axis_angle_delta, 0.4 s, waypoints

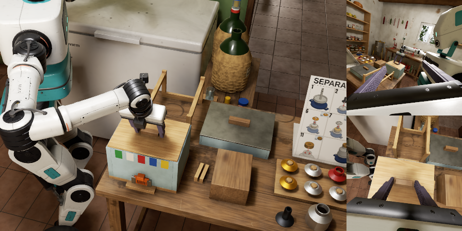R 391 -375 957, 18 38 -91, 91 -42 1, 72. L 360 232 1215, -5 -100 -7, -92 1 40, 128. Base. Camera 278 -1282 1822, 15 74 -66, 98 -17 3

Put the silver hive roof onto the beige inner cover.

right position: 0.9 0.4 3.6; rotation: 0.03 -0.14 -0.99 0.5
